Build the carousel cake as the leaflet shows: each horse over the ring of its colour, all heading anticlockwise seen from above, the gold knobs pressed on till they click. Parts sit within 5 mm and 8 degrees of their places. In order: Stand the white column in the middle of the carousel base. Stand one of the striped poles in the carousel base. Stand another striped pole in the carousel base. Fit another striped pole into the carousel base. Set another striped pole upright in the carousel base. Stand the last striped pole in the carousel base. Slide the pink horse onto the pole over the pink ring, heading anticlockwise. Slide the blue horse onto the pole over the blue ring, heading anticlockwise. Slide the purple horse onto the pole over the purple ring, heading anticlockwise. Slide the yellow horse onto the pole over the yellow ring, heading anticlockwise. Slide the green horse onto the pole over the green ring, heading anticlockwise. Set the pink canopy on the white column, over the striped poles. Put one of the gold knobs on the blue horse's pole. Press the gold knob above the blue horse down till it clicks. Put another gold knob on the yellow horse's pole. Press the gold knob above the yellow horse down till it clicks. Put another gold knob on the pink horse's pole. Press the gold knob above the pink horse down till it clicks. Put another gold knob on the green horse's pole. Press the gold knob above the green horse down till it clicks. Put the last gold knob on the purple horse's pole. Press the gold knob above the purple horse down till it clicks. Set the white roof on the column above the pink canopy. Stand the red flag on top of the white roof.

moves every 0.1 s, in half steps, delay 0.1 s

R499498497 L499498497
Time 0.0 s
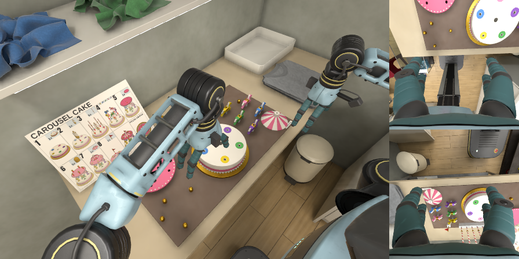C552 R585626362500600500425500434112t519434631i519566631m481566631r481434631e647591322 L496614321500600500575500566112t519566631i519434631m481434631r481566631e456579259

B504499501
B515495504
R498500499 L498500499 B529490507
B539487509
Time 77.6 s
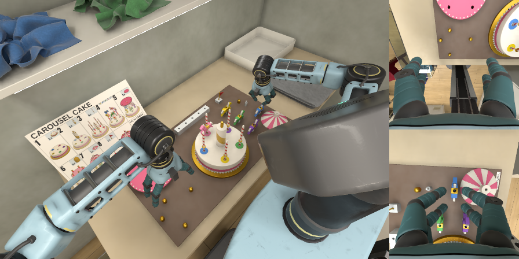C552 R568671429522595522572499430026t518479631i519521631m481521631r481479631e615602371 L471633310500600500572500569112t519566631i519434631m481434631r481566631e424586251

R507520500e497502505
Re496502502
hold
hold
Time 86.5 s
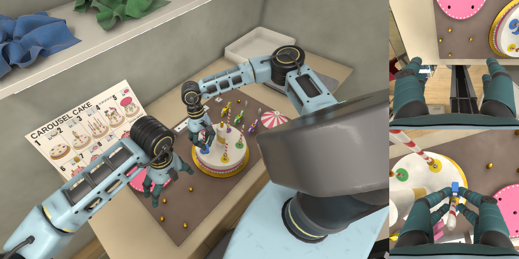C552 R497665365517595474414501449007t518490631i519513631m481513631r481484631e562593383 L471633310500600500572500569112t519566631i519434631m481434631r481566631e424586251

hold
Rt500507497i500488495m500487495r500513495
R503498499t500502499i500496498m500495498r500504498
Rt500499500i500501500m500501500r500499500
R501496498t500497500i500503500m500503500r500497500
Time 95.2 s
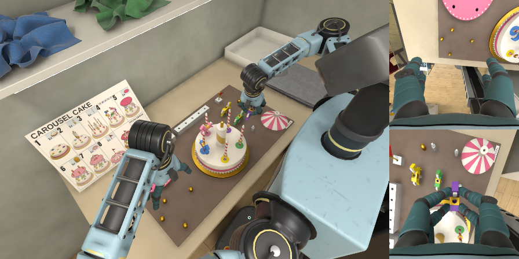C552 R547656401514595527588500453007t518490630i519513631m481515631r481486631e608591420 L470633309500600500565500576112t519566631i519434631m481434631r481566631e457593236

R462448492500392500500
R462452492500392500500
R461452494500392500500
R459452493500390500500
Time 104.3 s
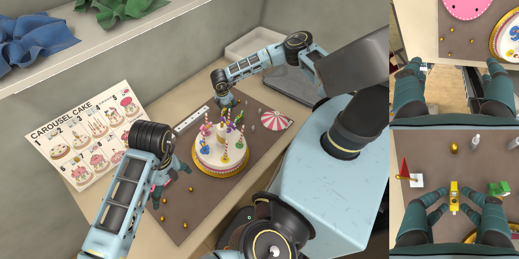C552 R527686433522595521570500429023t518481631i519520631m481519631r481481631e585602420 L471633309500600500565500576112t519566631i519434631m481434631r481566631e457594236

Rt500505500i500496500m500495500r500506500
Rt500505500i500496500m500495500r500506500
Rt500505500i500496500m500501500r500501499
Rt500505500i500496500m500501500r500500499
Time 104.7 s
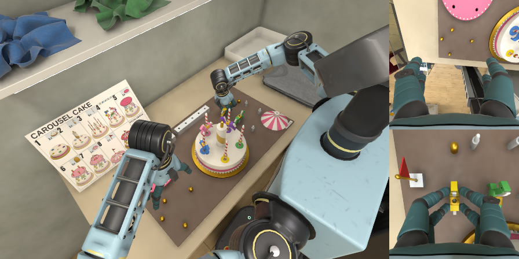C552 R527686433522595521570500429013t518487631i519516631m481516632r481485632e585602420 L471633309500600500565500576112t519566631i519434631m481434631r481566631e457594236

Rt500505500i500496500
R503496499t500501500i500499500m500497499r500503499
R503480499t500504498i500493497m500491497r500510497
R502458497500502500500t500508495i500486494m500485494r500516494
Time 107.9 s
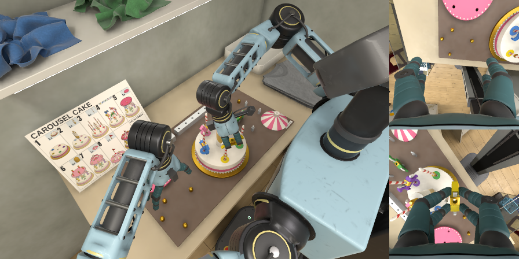C552 R521638349531595504514500401007t518490630i519513630m481516631r481487631e557572400 L470633309500600500565500576112t519566631i519434631m481434631r481566631e457594236

hold
hold
R504500500
R505500503
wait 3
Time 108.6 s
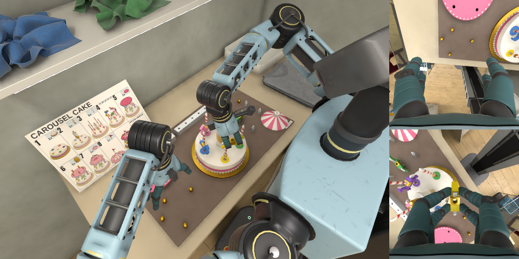C552 R521638350531595504514500401007t518490630i519513630m481516631r481487631e557572400 L470633309500600500565500576112t519566631i519434631m481434631r481566631e457594236

hold
R496500509
R490500520
R485504526
R485508526
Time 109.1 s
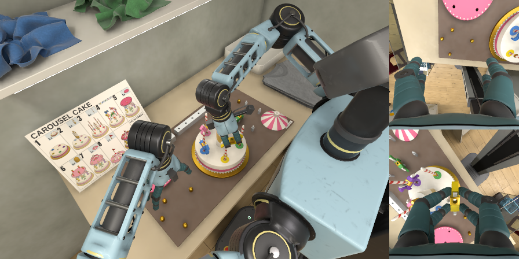C552 R520638351531595504514500401007t518490630i519513630m481516631r481487631e557572401 L470633309500600500565500576112t519566631i519434631m481434631r481566631e457594236

R491516518
R496520509502498501500
R502520501
R503516499
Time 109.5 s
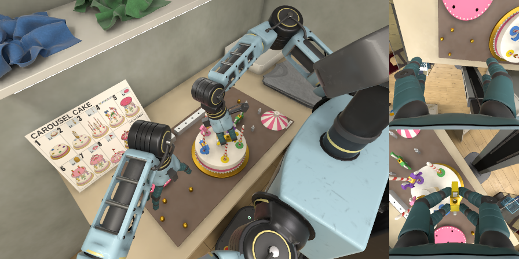C552 R518641355531595504514500401007t518490630i519513630m481516631r481487631e557574402 L470633309500600500565500576112t519566631i519434631m481434631r481566631e457594236

R503510499
hold
hold
R504500500
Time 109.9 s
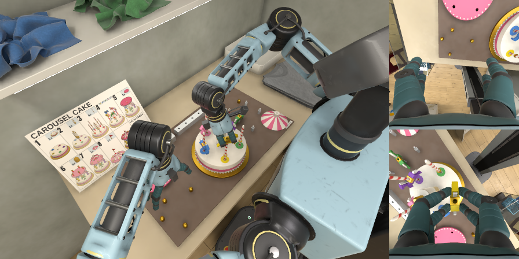C552 R517643355530595505515501401007t518490630i519513630m481516631r481487631e557574402 L470633309500600500565500576112t519566631i519434631m481434631r481566631e457594236

hold
R504502500
R503514499
R504530500
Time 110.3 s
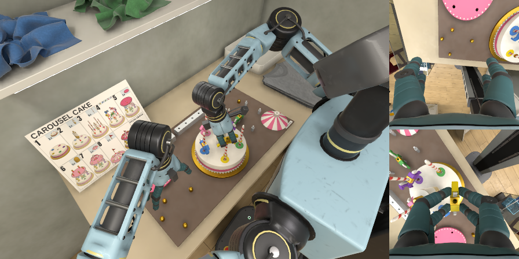C552 R518644355530595505515501401007t518490630i519513630m481516631r481487631e557575402 L470633309500600500565500576112t519566631i519434631m481434631r481566631e457594236

R503550502
R503564502
R503570502t500508497i500484493
R504570500
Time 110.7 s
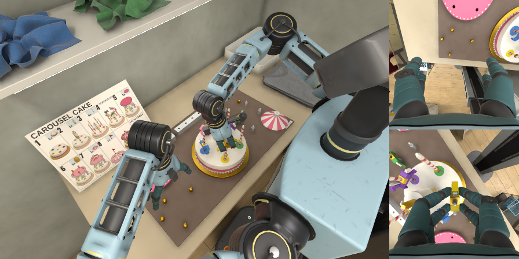C552 R518654355531595505515500401007t518490630i519513630m481516631r481487631e554579402 L470633309500600500565500576112t519566631i519434631m481434631r481566631e457594236

R504562500
R503550499
R503536499
R503522499
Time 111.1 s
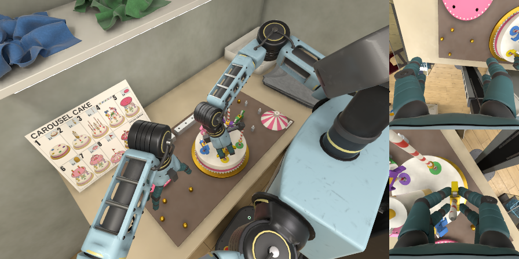C552 R518663355531595505515500401007t518490631i519513630m481516631r481487631e553583402 L470633309500600500565500576112t519566631i519434631m481434631r481566631e457594236

R503512499
hold
hold
hold
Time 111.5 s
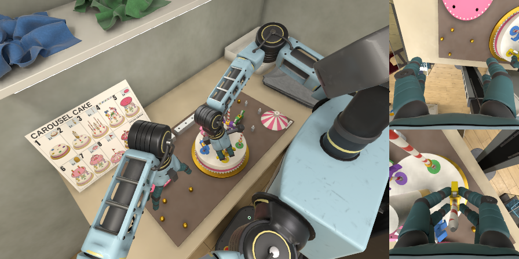C552 R518665355530595505515500401007t518490631i519513630m481516631r481487631e552585402 L470633309500600500565500576112t519566631i519434631m481434631r481566631e457594236

R504498500t500505498i500492496m500492497r500508497
Rt500500499i500499500m500499500r500501500
Rt500498500i500502500m500502500r500498500
R502494501t500496500i500504500m500504500r500496500
R502478501t500491500i500508500m500507500r500493500
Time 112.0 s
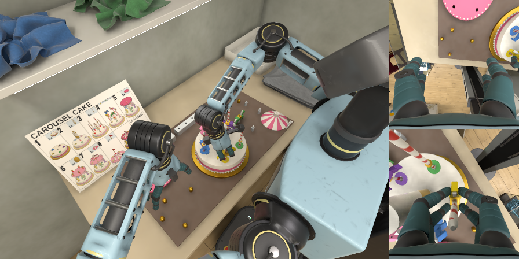C552 R518665355530595505515500401010t518488631i519514631m481518631r481485631e552584402 L470633309500600500565500576112t519566631i519434631m481434631r481566631e457594236

R503458499t500491500i500508500m500507500r500493500
R503430499t500494500i500504500m500502500r500496500
R504406500m500499500
R504390500
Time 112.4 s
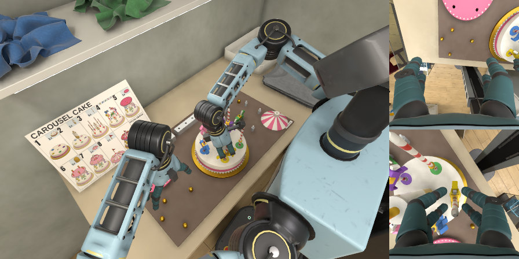C552 R518659355530595505515501401026t518479631i519521631m481523631r481479631e553581402 L470633309500600500565500576112t519566631i519434631m481434631r481566631e457594236

R505386503
R509390515498494499500
R518400535498488499500
R531428570498482499500
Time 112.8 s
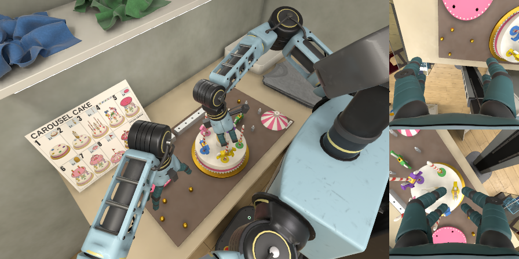C552 R518637356530595505517500401026t518479631i519521631m481521631r481479631e561572403 L470633309500600500565500576112t519566631i519434631m481434631r481566631e457594236

R544462602501478498500
R552500626501472498500
R555526636501468498500
R557544637501466498500e596536547
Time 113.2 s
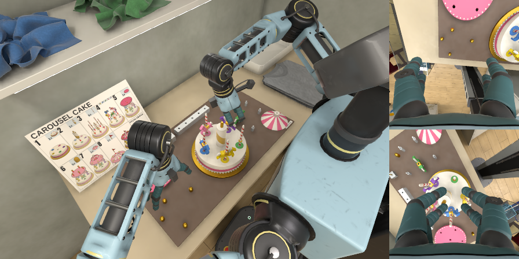C552 R524631371529595508528500404026t518479631i519521631m481521631r481479631e571572409 L470633309500600500565500576112t519566631i519434631m481434631r481566631e457594236

R556554634501464498500e595536537
R555564628501462498500
R554576623503462499500
R549592612503464499500
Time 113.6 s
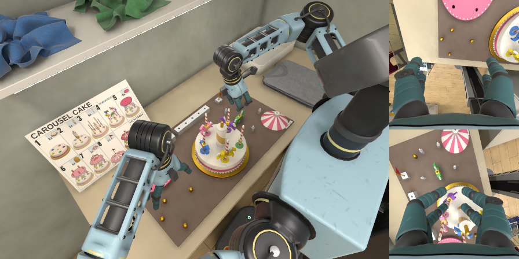C552 R533640395527595513548499412026t518479631i519521631m481521631r481479631e588579417 L471633309500600500565500576112t519566631i519434631m481434631r481566631e457594236

R543608599503468499500
R534618577503472499500
R525620554503476499500
R517602530502484501500
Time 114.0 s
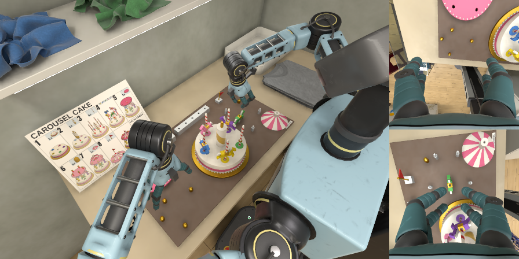C552 R540657413524595518564499423026t518479631i519521631m481521631r481479631e599588420 L471633309500600500565500576112t519566631i519434631m481434631r481566631e457594236

R510578514502490501500
R505550503e492512502
R503528499
R501512498
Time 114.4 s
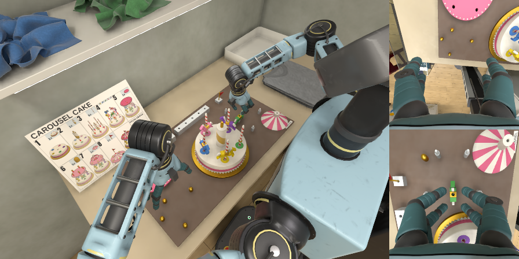C552 R542672417523595521569499428026t518479631i519521631m481521631r481479631e600594421 L471633309500600500565500576112t519566631i519434631m481434631r481566631e457594236

hold
hold
R503500499
hold
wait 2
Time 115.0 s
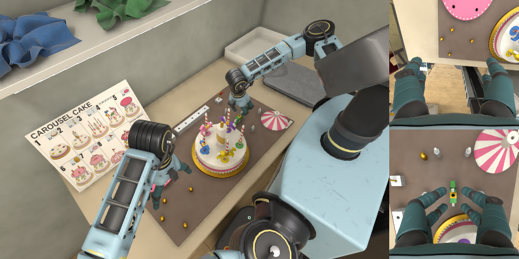C552 R542674417522595521570500428026t518479631i519521631m481521631r481479631e599594421 L471633309500600500565500576112t519566631i519434631m481434631r481566631e457594236

hold
hold
R499498497
hold
hold
R501500498
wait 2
R503514499t500498500i500502500m500502500r500498500
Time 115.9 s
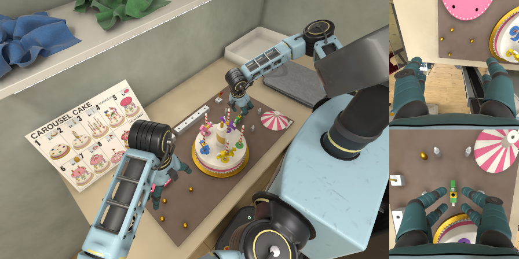C552 R541674417522595521570500428026t518479631i519521631m481521631r481479631e599594421 L471633309500600500565500576112t519566631i519434631m481434631r481566631e457594236

R502530501
R502546501
R501554503
R502546501
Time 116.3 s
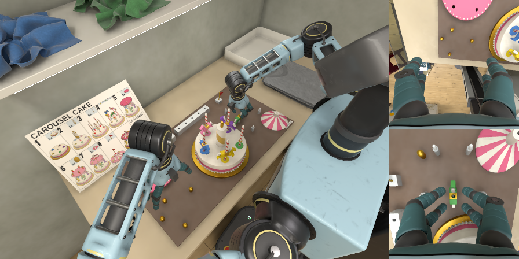C552 R541679417523595521569499428029t518477631i519523631m481523631r481477631e598596421 L471633309500600500565500576112t519566631i519434631m481434631r481566631e457594236

R503534502
hold
R503506499
hold
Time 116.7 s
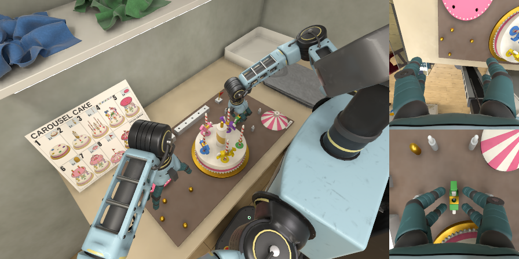C552 R542685418522595521570499428030t518477631i519523631m481523631r481477631e596598421 L471633309500600500565500576112t519566631i519434631m481434631r481566631e457594236

R501500498
hold
Rt500504500i500496500m500495500r500505500
R501500498
Rt500504500m500495500r500505500
Rt500504500i500496500m500495500r500505500
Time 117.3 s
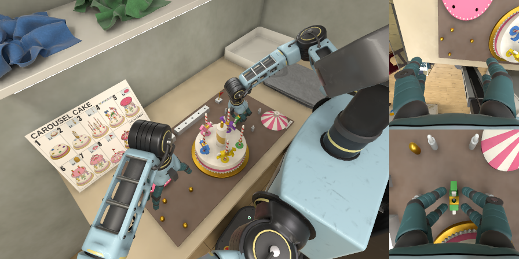C552 R541686418522595521570500428023t518480631i519520631m481520631r481481631e596598421 L471633309500600500565500576112t519566631i519434631m481434631r481566631e457594236

Rt500504500i500496500m500495500r500505500
R503500499t500504500i500496500m500495500r500505500
Rt500504500i500496500m500498500r500503500
Rt500504501i500496501m500500499r500500499
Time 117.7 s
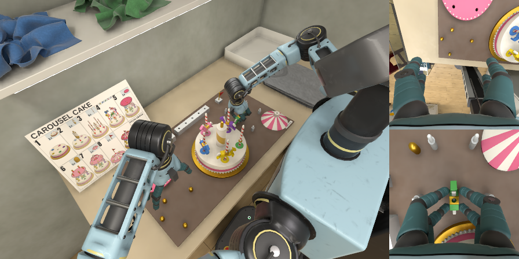C552 R541686418522595521570500428016t518484631i519516631m481516631r481484632e596598421 L471633309500600500565500576112t519566631i519434631m481434631r481566631e457594236

Rt500504500i500496500m500500499r500500499
Rt500505500i500496500
R501496498t500501500i500499500m500499500r500502500
R501482498t500505498i500493497m500492498r500508498
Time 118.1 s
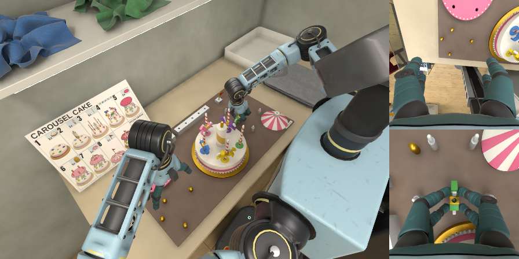C552 R542686418522595521570500428009t518488631i519513631m481517631r481484631e596598421 L471633309500600500565500576112t519566631i519434631m481434631r481566631e457594236

R501460498500498500500t500508496i500486494m500486495r500514495
R502430497500492500500t500511495i500482492m500483493r500517493
R501402491500486500500e528462497
R502384482500478500500i500484493e528456494
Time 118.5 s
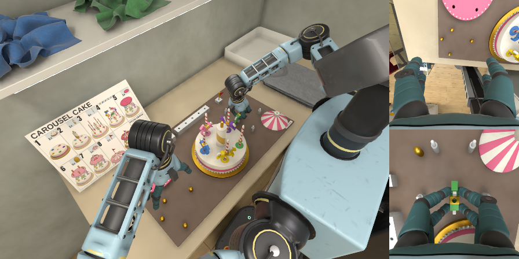C552 R541678418521595522571500430007t518489631i519512631m481515631r481486631e599595421 L471633309500600500565500576112t519566631i519434631m481434631r481566631e457594236

R501376472500472500500e524454492
R500378455501466498500
R500382441501462498500
R499394423501460498500
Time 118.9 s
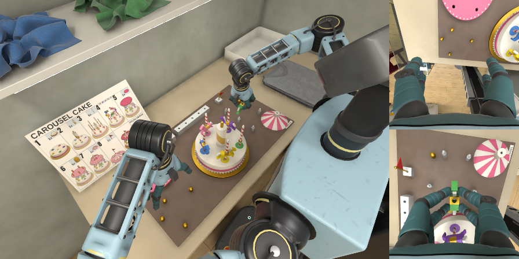C552 R541659413518595525581500441007t518489631i519512631m481515631r481486631e603589420 L471633309500600500565500576112t519566631i519434631m481434631r481566631e457594236

R498404408498460499500
R497420394498460499500
R498432385498462499500
R499442380499466497500e442444484
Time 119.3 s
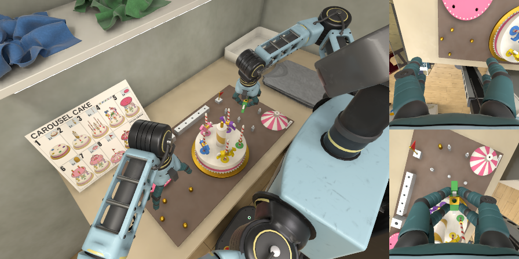C552 R541642399511595529593501462007t518489631i519512631m481515631r481486631e602582418 L471633309500600500565500576112t519566631i519434631m481434631r481566631e457594236

R499450383499470497500e434440477
R499470399498478499500
R500492419498486499500
R501516451
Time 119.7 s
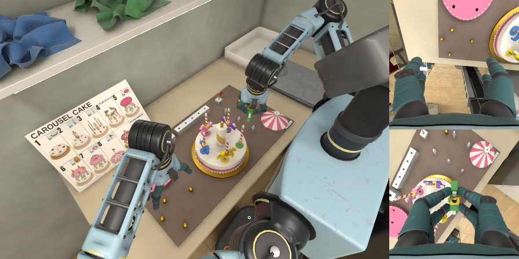C552 R540633379506595531598500481007t518489631i519512631m481515631r481486631e591572415 L470633309500600500565500576112t519566631i519434631m481434631r481566631e457594236

R501530477
R503530492
R501522498
R503510499
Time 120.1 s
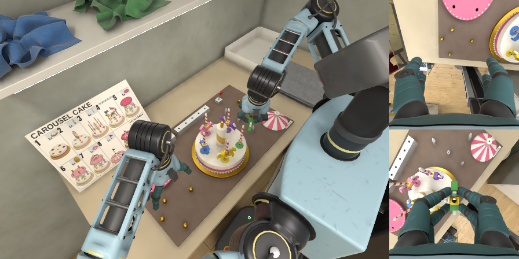C552 R540637373506595531599499483007t518489631i519512631m481515631r481486631e585572414 L470633309500600500565500576112t519566631i519434631m481434631r481566631e457594236

R503504499499500502500
hold
hold
hold
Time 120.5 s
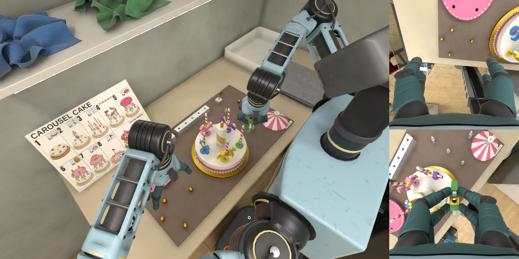C552 R540638373505595530599500483007t518489631i519512631m481515631r481486631e585572414 L470633309500600500565500576112t519566631i519434631m481434631r481566631e457594236

R490498493
R479500489
R470502488
R470508488
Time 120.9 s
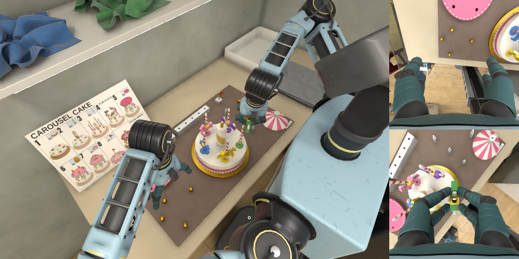C552 R538638372505595530599500483007t518489631i519512631m481515631r481486631e583572413 L471633309500600500565500576112t519566631i519434631m481434631r481566631e457594236

R479514491
R492518495
R501520498
R503518499
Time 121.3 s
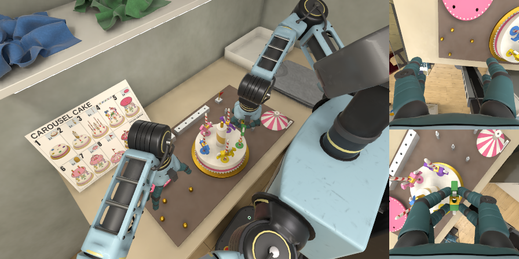C552 R534641370505595530599500483007t518489631i519512631m481515631r481486631e577573412 L470633309500600500565500576112t519566631i519434631m481434631r481566631e457594236

R504512498
hold
R503500499
hold
hold
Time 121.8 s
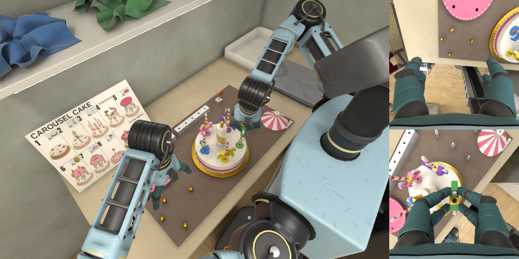C552 R534643370505595530599500483007t518489631i519512631m481515631r481486631e577573412 L470633309500600500565500576112t519566631i519434631m481434631r481566631e457594236

hold
R503514499
R503530499
R503552499
R503564499
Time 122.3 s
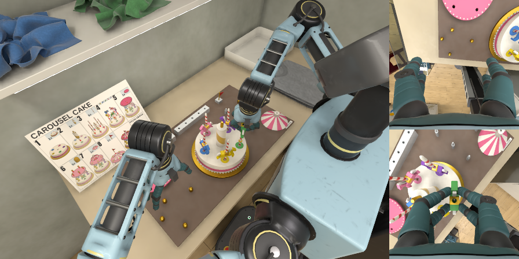C552 R534645370505595530599500483007t518489631i519512631m481515631r481486631e576574412 L470633309500600500565500576112t519566631i519434631m481434631r481566631e457594236

R501572498e474526500
R503572499
R503562499
R503550499
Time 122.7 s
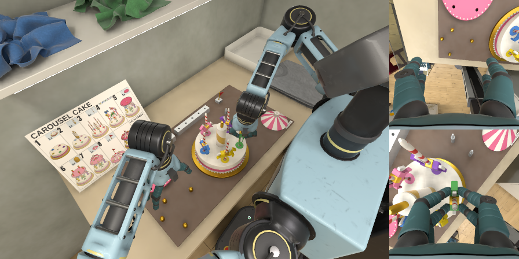C552 R534657370506595530599499483007t518489631i519512631m481515631r481486631e572579413 L470633309500600500565500576112t519566631i519434631m481434631r481566631e457594236

R503536499
R503522499
R503510499
hold
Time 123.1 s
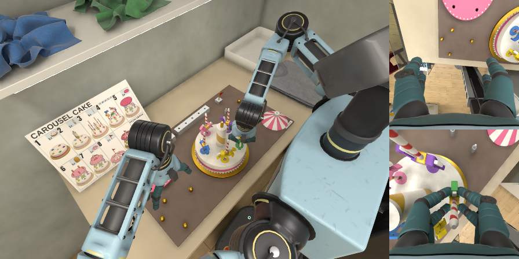C552 R534665370506595530599500483007t518489631i519512631m481515631r481486631e569583413 L470633309500600500565500576112t519566631i519434631m481434631r481566631e457594236

hold
Rt500507497i500488494m500488495r500512495
R503498499t500502499i500496498m500496498r500504498
Rt500499500i500501500m500501500r500499500
R503496499t500497500i500503500m500503500r500497500
R503482499t500495500i500505500m500505500r500495500
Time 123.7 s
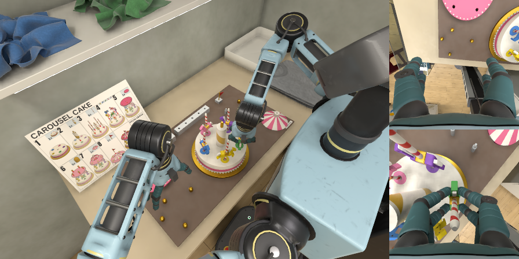C552 R534665370505595530599500483010t518488631i519514631m481516631r481484631e569583413 L470633309500600500565500576112t519566631i519434631m481434631r481566631e457594236

R503464499t500491500i500508500m500508500r500492500
R503436499i500506500m500505500r500496500
R503414499t500495500m500501500
R503400499
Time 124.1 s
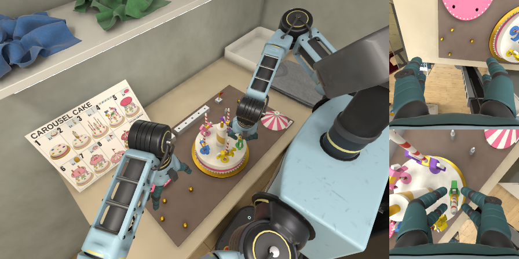C552 R534658370505595530599500483025t518479631i519520631m481522631r481478631e572580413 L470633309500600500565500576112t519566631i519434631m481434631r481566631e457594236

R503398499
R501410498
R501428498e520466491
R503450499
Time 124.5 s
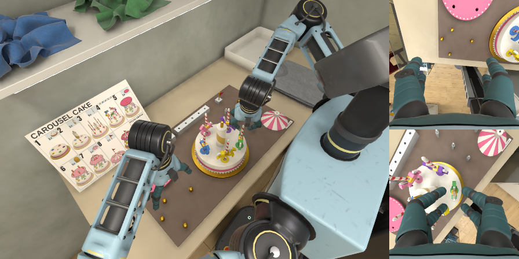C552 R534641370505595530599500483026t518479631i519521631m481521631r481479631e578574412 L471633309500600500565500576112t519566631i519434631m481434631r481566631e457594236

R502468501
hold
hold
hold
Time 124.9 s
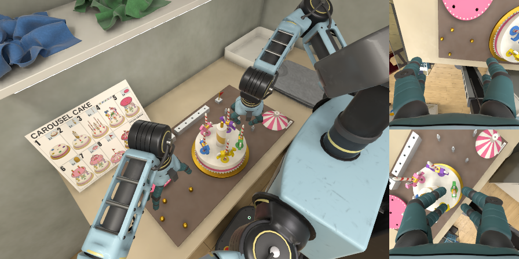C552 R534636370505595530599500483026t518479631i519521631m481521631r481479631e580570411 L470633309500600500565500576112t519566631i519434631m481434631r481566631e457594236

hold
R494480498500502500500t500488500i500513500m500513500r500488500 L487508506500494500500t500488500i500512500m500512500r500488500
R482464498497506501500t500483500i500517500m500517500r500483500 L469520515500488500500
R446462499494514501500r500485500 L439538527500474500500t500489500i500511500m500511500r500489500
R408476498492522502500m500509500 L417554537502460501500t500489499i500510499m500510499r500490499e491510521
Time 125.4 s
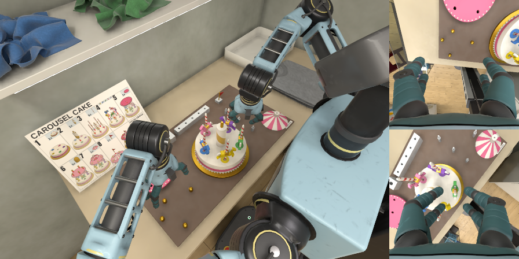C552 R533633370506595529598500482043t518470631i519529631m481529631r481471631e579569411 L468634310500600500563500578099t519557632i519442632m481442632r481558632e457594236

R376494496491532503500 L397566545502442501500t500489500i500511500m500511500r500489500
R357508496488540507500 L388570549501430503500t500489500i500511500m500511500r500489500
R350518496487546509500 L385572549501422503500t500495500i500512500m500512500r500488500
R350524496486548510500 L386572550501418503500t500495500i500504500m500504500r500496500
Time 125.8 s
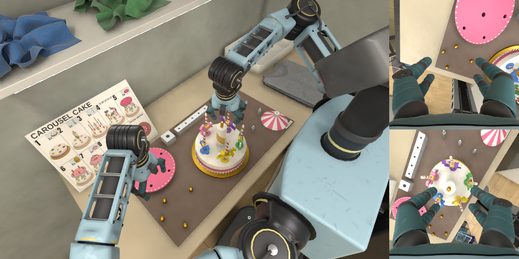C552 R513630370509597523594499465059t518462631i519537631m481537631r481463631e567570406 L451645318501600500536500593075t519545631i519453631m481453631r481547631e455596242

R357538496485550512500 L386572550501418503500t500495500i500504500m500504500r500496500
R365556496486552515500 L385572552501418503500t500495500i500506500m500506500r500494500
R378582497487552516500 L385574552502424504500t500484498i500525496m500525496r500475496
R396604499489550517500 L388574552501432506500t500494499i500509499m500509499r500491499
